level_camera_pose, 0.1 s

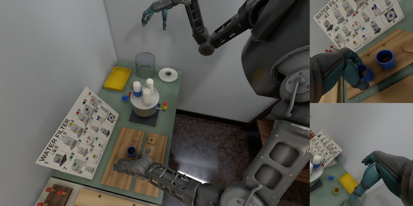R 11 385 774, -25 97 -4, -95 -25 -16, 96, tips 15 -12 123, 21 106 124, 4 106 125, -13 107 122. L -122 825 143, 1 100 0, 98 -1 -21, 64, tips 15 -7 124, 21 -86 125, 4 -86 125, -12 -87 121. Base. Camera 1638, 3 82 57, 100 -3 0
R503596444475597496405475484096t500500500i500500500m500500500r500500500 L470706286501600500598499479064t500500500i500500500m500500500r500500500 B500500500

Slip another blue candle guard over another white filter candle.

L469706286501600500598499479064
